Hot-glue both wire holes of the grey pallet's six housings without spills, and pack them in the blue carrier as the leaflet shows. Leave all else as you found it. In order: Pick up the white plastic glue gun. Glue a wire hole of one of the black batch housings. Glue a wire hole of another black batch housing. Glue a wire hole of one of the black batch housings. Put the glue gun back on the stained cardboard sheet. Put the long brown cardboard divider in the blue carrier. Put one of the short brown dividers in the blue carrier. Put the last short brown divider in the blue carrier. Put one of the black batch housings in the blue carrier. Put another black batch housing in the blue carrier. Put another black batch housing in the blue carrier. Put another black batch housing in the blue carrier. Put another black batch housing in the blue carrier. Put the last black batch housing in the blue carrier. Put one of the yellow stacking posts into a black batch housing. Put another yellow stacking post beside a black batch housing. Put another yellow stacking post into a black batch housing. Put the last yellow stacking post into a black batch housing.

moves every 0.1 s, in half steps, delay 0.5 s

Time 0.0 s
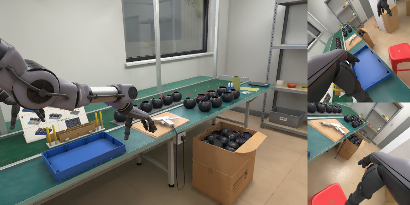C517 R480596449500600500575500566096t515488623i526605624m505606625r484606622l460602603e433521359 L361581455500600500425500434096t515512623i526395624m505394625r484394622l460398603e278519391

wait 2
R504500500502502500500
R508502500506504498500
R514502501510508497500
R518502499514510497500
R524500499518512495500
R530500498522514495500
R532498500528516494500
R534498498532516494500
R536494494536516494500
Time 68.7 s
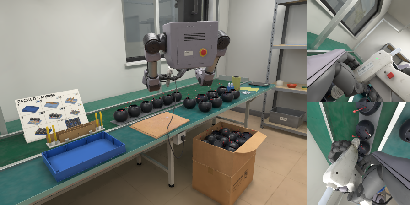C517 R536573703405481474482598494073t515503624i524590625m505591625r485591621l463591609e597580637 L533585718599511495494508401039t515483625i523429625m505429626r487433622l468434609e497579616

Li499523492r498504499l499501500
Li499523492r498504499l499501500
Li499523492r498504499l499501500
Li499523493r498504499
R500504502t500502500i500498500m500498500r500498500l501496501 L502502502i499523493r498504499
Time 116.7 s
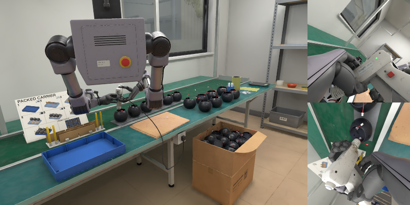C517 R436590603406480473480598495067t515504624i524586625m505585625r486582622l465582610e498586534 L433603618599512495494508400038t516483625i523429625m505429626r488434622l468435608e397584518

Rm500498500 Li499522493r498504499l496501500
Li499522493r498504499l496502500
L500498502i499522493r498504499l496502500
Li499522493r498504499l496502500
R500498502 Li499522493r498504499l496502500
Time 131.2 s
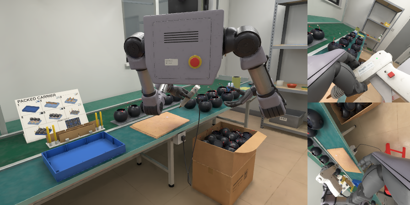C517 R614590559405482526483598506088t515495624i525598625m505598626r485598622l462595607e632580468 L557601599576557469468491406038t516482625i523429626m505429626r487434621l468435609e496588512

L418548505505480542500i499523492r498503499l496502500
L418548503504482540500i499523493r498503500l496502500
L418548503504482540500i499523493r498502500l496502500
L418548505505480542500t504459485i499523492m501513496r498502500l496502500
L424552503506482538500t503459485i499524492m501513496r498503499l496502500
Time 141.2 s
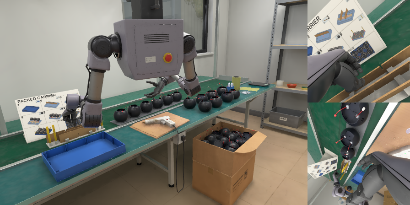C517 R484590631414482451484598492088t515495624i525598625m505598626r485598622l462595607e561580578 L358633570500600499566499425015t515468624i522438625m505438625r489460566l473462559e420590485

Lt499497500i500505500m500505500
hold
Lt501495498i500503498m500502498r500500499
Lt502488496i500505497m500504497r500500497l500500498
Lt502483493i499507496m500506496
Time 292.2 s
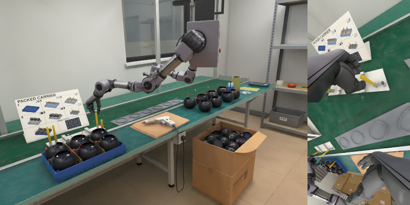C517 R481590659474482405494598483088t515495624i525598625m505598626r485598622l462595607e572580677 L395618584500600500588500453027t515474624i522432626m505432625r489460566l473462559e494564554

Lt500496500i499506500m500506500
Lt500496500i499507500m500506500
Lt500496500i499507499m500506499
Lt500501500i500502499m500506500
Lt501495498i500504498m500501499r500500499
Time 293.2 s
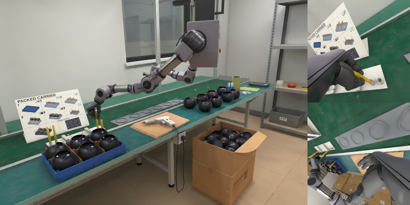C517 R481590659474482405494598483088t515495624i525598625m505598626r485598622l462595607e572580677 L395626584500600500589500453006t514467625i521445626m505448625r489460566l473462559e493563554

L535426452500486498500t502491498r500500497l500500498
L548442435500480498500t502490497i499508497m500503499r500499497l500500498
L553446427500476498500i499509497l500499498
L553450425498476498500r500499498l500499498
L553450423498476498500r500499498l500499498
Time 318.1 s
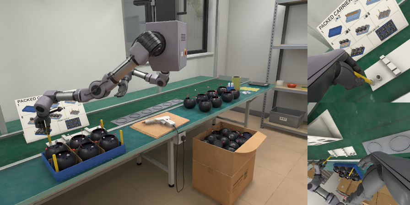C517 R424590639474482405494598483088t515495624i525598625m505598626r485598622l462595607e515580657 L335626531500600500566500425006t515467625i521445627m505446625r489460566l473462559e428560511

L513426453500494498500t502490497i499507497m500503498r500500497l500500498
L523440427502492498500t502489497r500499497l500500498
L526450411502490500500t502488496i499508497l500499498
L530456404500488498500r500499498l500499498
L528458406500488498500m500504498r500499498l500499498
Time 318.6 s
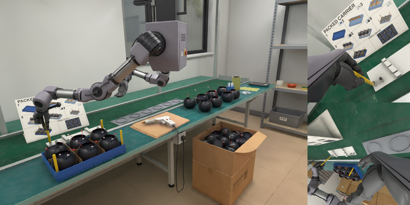C517 R424590639474482405494598483088t515495624i525598625m505598626r485598622l462595607e515580657 L335617530499600500567500426004t514465625i521446626m505447625r489460561l473462556e430562510

L528456406500488498500
L528456404500490500500
L523466425500492500500r500499499l500499499
L510484467
Lt502490498m500503499
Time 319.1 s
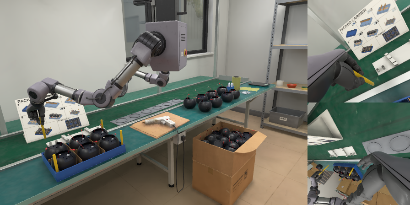C517 R424590639475482405494598483088t515495624i525598625m505598626r485598622l462595607e515580657 L342602509500600500574500432004t515465624i521446626m505447624r488458557l473461553e437568492

Lt502492498i499507498m500502499
Lr500500501
L500520498
L502556502502500500500
L504584506
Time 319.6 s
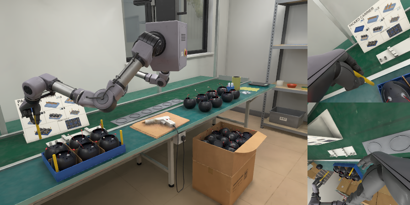C517 R424590639474482405494598483088t515495624i525598625m505598626r485598622l462595607e515580657 L347594491500600499578500438004t515465624i521446626m505447624r488457555l472460551e443565471

L504590504
L502568504500500502500t501490497i499508497m500503499
L500528502t501489497
Lt501488496m500504498
Lt502488496
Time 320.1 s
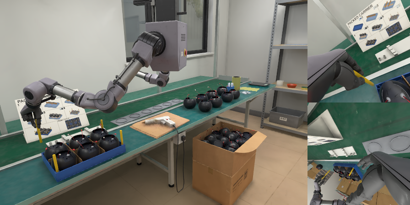C517 R424590639474482405494598483088t515495624i525598625m505598626r485598622l462595607e515580657 L347602492500600501578500438004t515465625i521446626m505446625r488457556l472460551e444566473

Lt502492498i499506498m500502499
L500502498i499507497
L500504496502500502500
L500506494
L500506496
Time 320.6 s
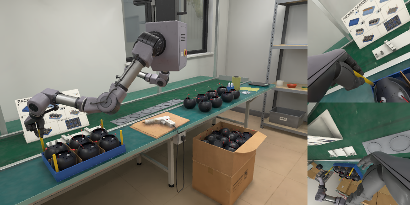C517 R424590639474482405494598483088t515495624i525598625m505598626r485598622l462595607e515580657 L348613492499600501578501437004t515465624i521446626m505447625r488457556l472460551e446570476

L500510500
L500514502
L500514500
hold
hold
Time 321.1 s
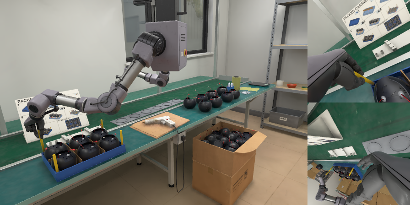C517 R424590639474482405494598483088t515495624i525598625m505598626r485598622l462595607e515580657 L348614491498600501578502437004t515466625i521446626m505447625r488457556l472460551e447570475

hold
L500530500
L500556500
L502550502
L500528502t502489497m500503499
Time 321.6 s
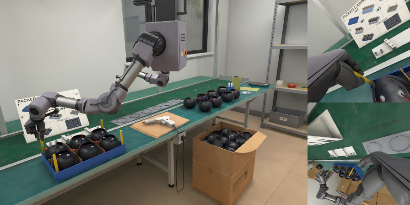C517 R424590639474482405494598483088t515495624i525598625m505598626r485598622l462595607e515580657 L348617491498600502578502437004t515466625i521446626m505447625r488457556l472460551e447570476

L500512500
L500504500t501491497m500502499
Lt501490497m500503499
Lt502489496i499508497m500503498
Lt501491498i499506498m500503499
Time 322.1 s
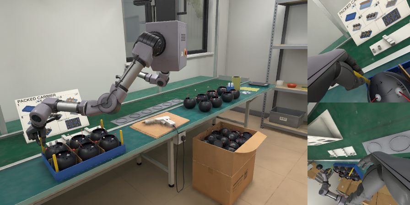C517 R424590639474482405494598483088t515495624i525598625m505598626r485598622l462595607e515580657 L348626492498600502578502437004t515466625i521446626m505447625r488457556l472460551e446571479

Lt500497499i500502499m500501499
Lt500501500i500499500m500499500
hold
Lt500501500i500499500m500499500
Lt500501500i500499500m500499500
Lt500503500i500497500m500496500
Lt500506500i501492500m500491501r500501503l500501502
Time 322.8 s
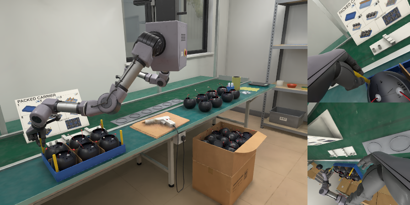C517 R424590639474482405494598483088t515495624i525598625m505598626r485598622l462595607e515580657 L347626492498600501578502437004t515466624i521446626m505447625r488457556l472460551e446571479

Lt500508500i501489500m500489501r500501505l501502505
Li501491500r500501505l501502505
Lt500502500m500496500r500501505l500501505
Lt500499500m500498500r500501504l500500504
Lr500501503
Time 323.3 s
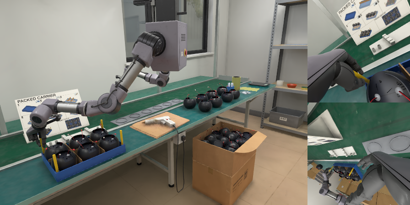C517 R424590639474482405494598483088t515495624i525598625m505598626r485598622l462595607e515580657 L348627492498600501578502437009t515468625i521443626m505444625r488457556l472460551e446571480

Lr500501502
L500492500
L500460498
L500428498
L498412498
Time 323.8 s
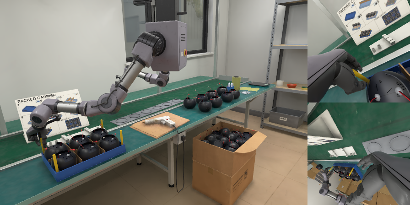C517 R424590639474482405494598483088t515495624i525598625m505598626r485598622l462595607e515580657 L348627492498600501578502437027t515475625i522432626m505432625r489459564l473462559e446571480

L500408500
L500410500
L500416500
L500450500
L500482500
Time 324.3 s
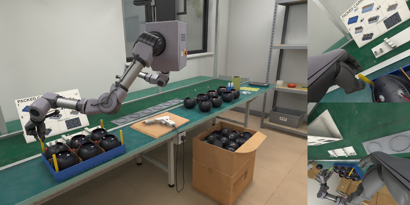C517 R424590639474482405494598483088t515495624i525598625m505598626r485598622l462595607e515580657 L348616491498600501578502437027t515474625i522432626m505432626r489460566l473462559e447571477

hold
hold
hold
hold
hold
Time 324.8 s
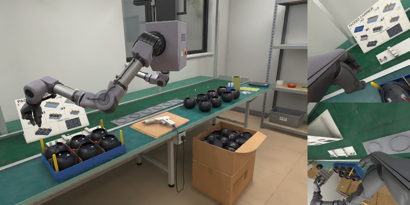C517 R424590639474482405494598483088t515495624i525598625m505598626r485598622l462595607e515580657 L348597491498600501578502438027t515474625i522432626m505432626r489460566l473462559e445566471

hold
hold
hold
hold
hold
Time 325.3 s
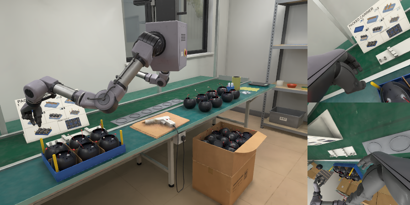C517 R424590639474482405494598483088t515495624i525598625m505598626r485598622l462595607e515580657 L348597491498600501578502437027t515474625i522432626m505432626r489460566l473462559e445566471

hold
hold
hold
hold
hold
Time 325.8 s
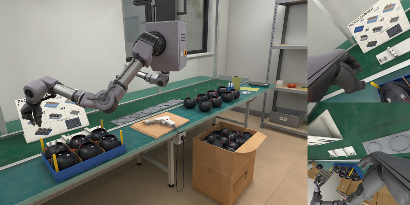C517 R424590639474482405494598483088t515495624i525598625m505598626r485598622l462595607e515580657 L348597491498600501578502437027t515474625i522432626m505432626r489460566l473462559e445566471

done
